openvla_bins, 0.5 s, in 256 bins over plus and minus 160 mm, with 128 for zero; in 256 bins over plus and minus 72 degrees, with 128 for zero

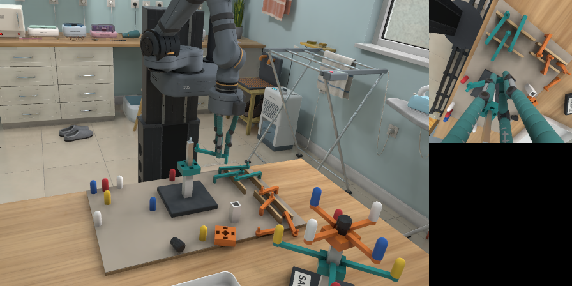R 21 28 1120, -7 91 41, 99 0 16, 18. Base. Camera 1467, 9 -90 -43

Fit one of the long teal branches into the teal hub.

89 109 111 124 161 142 19 128 128 128
